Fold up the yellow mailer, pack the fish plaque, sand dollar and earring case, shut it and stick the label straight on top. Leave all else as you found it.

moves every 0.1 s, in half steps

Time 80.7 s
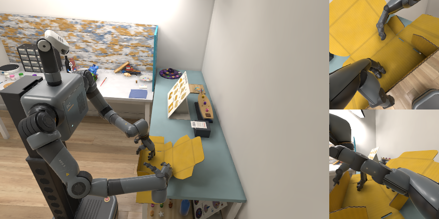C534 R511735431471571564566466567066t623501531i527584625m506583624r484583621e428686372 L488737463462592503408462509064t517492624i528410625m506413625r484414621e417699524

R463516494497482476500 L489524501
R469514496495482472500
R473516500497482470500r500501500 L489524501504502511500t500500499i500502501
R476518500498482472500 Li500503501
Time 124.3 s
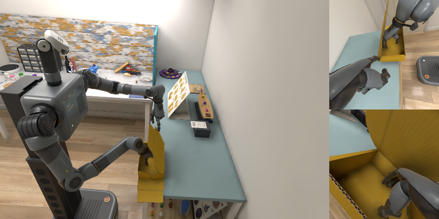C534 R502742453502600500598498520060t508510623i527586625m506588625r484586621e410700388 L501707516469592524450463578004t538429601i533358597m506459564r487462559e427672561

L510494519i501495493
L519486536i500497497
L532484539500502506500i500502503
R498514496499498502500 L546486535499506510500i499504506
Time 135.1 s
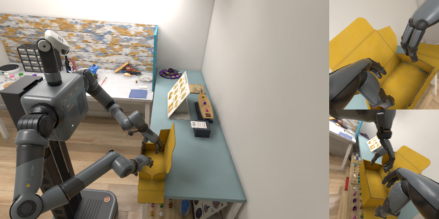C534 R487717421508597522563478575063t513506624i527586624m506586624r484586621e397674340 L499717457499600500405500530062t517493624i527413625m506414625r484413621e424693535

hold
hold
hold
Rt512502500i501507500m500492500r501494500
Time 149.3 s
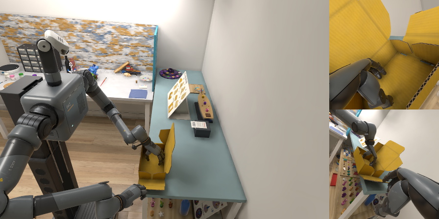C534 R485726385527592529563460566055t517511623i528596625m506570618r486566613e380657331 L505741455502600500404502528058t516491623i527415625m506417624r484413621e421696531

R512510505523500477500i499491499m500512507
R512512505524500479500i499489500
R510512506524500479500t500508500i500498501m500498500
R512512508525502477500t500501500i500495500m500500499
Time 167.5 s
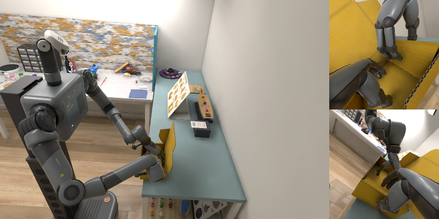C534 R503732428501599517504483599041t517522624i526577624m506582625r485571622e427675357 L505741455502600500404502528057t515489623i527415625m506415624r484413621e421696531

R503514500476500500500t500502499r500501499
R501514498482500503500t500504499i499493500m500496500r500500499
R503514497485500502500t500504499m500496500r500499500
R504508493482496500500
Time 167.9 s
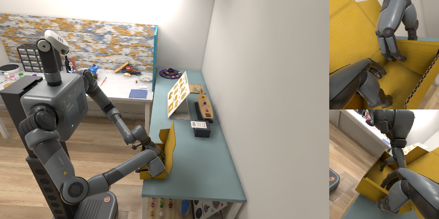C534 R503734427500600504504496600033t517525623i526571625m506578625r485572621e430674357 L505741455502600500404502528057t515489623i527415625m506416624r484413621e421696531

R504502490482492500500t500503500i500497500m500497500r500499500
R505498491487494499500t500503500i500496500
Ri500494499m500498500
Rt500503500i499493499m500498500
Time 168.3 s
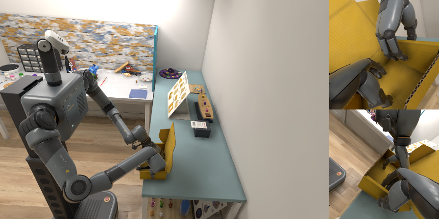C534 R504734426500600495500505600028t517529623i526572625m506575625r485571621e433672358 L505741455502600499404502528057t515489623i527415625m506416624r484413621e421696531

Rm500498500
Ri499493499m500498500
R503502500t500502500i499492499m500498500 L503502500500500500500
hold
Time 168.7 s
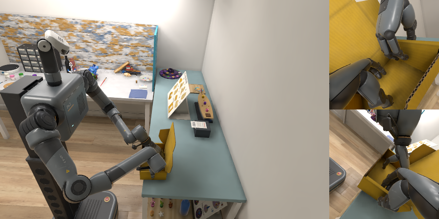C534 R504735426500600495500505600024t517530623i526570625m506573625r485571621e433672358 L505741455502600500404502529059t516490623i527415625m506415624r484413621e421696531

Rt500503499m500498499
Rt500506498i500494498m500497499r500499500
Rt501507498i499493498
R500500500t501507498
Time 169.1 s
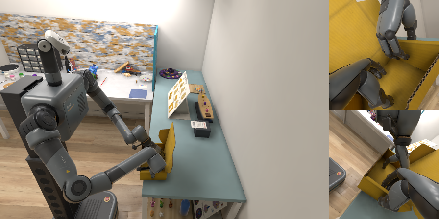C534 R504735426500600495500505600021t517531622i525567625m506569624r485570621e433672358 L505741455502600499404502528060t516491623i527415625m506415625r484413621e421696531

Rt501508498i499493499m500499500r500499500
Rt501509498i499492498m500499500
Rt501509498m500499500r500499500
Rt501511497i499491498m500498500r500499500
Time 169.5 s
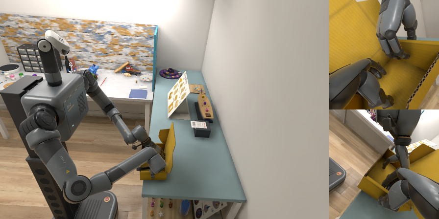C534 R504735425500600495500505600018t517532622i525566624m506568624r485569621e433672358 L505741455502600499404502528060t516492623i527415625m506415625r484413621e421696531

Rt501512497r500498500
Rt502513496i499491498m500498500
Rt502515495i499490497m500497499r500498500 L497508500
R497500503t502515495i499489497r500498500 L495518503500500503500
R496498502t502516495 L493524505
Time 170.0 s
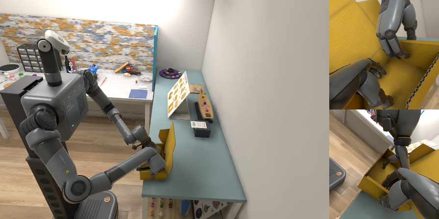C534 R504735425500600495500505600016t517533622i525565625m506567624r486567621e432672358 L505741455502600499404503528061t516492623i527415625m506415625r484413621e421696531

Rt503518494i499488496r500498500 L493524505
Rt503519493i499487496m500497499r500498499
Rt503519493i499486496r500497499
Rt503521492m500496499
R502500501i499485495r500498500
Rt503523491
R502502501
Rt504525490i499484495m500496499r500497499
hold
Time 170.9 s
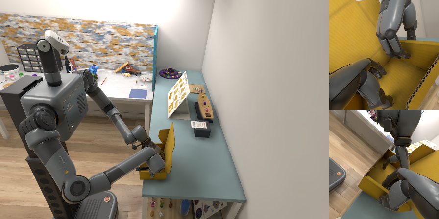C534 R503735425501600495500505600015t517533623i525564625m506565624r486564620e432672358 L505741455502600499404502529061t515492623i527415625m506414624r484413621e421696531

Rt504526489i499483494
R502500501t504527488m500495498
R502498501t505528487i499482493
R503496500
R503494500t505529487i498481493m500494498
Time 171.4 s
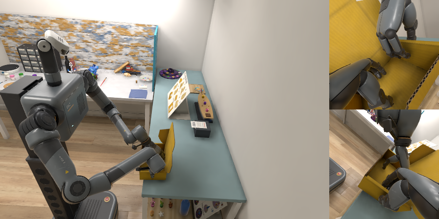C534 R503734425500600495500505600014t517534622i525564625m506565623r486564620e432672358 L505741455502600499404502529061t515492623i527415625m506414624r484413621e421696531

R502492501t505530486r500497499
Rt505531486i498479493m500493498
Rt505532485i498479492m500493498r500497499
Rt505532484i498480492
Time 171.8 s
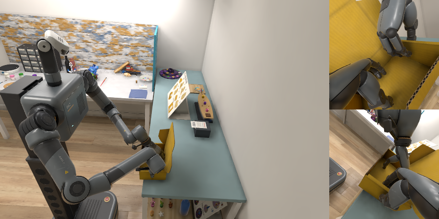C534 R503734425500600495500505600004t517539622i525559624m506561622r486562620e432672357 L505741455502600500404502529061t515492623i527415625m506415624r484413621e421696531

Rt505530484i499482492m500495498r500498500
hold
R505496507497498500500t505524489i499485495m500497500
R503504508494498500500t504520492i499488496m500498500
R503512508490500499500t503517493i499490496m500499500
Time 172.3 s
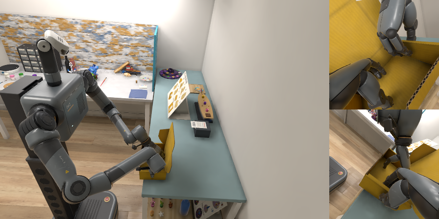C534 R503735425500600493500507600004t517538622i525559624m506560623r486561620e433672358 L505741455502600500404502529061t515492623i527415625m506415624r484413621e421696531

R502518507487500499500t503515494i499492497m500501500
R503520505490500502500t503514495i500493498r500501501
R503520505496500502500t502513496i500494499m500501501
Rt502512496 L499524504
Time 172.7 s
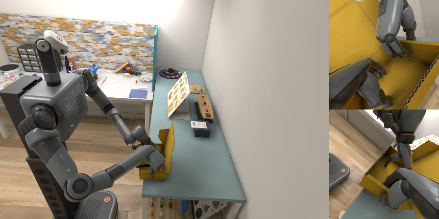C534 R503735425501599486500514599006t518537622i524558624m506561623r486561620e434671359 L504741455502600500404502529060t515491623i527414625m506414624r484413621e421696531

Ri500495498r500499500
Rt501512496i500496498
R502514501i500496499 L497524503
R502508501503500503500t501506499i500498500
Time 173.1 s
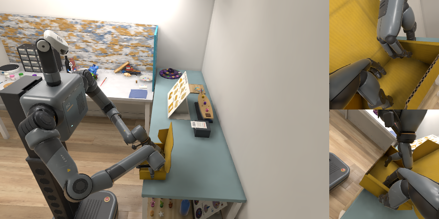C534 R503736425501599486500514599006t517537622i524558624m506561624r486560620e434671359 L504741455502600499404502529061t515491623i527414625m506414624r484413621e421696531

R501498498511500502500t500499500i500499500r500501500
R503494497513500501500i500501500m500501500r500502500
Rt500499500m500502500r500502500
R503498500i500501500m500501500
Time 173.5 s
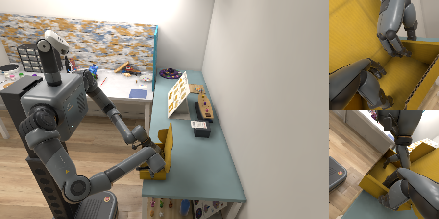C534 R503735425500600493500507600010t517534623i525559625m506562624r486562620e433672358 L505741455502600499404502529061t515492623i527414625m506414624r484414621e421696531

Rm500499500
Rt501501499
R505478497502498501500t501498499i500503500m500502500r500503500
R511436494504498501500m500502500
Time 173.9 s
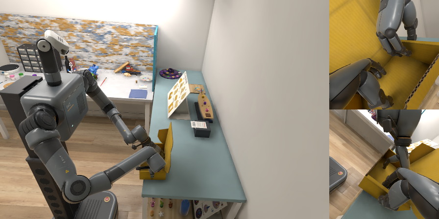C534 R503733425500600493499507600011t518533622i525560625m506562624r486563620e433671357 L505741455502600499404502529061t515492623i527414625m506414624r484414621e421696531

R515432486507500501500i500503500m500502500
R511472475510502501500t499497501i500503500m500502501
R507508477509500502500t499497501
R505526488504500501500i500502500
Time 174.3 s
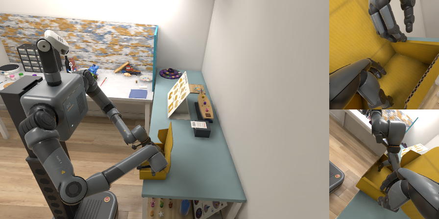C534 R505724421500600499500501600017t518530623i525564625m506564624r486565621e432669354 L505741455502600499404502529061t515492623i527414625m506414624r484414621e421696531

R505526497
R504526495m500502501
Ri500502501
Rm500504502
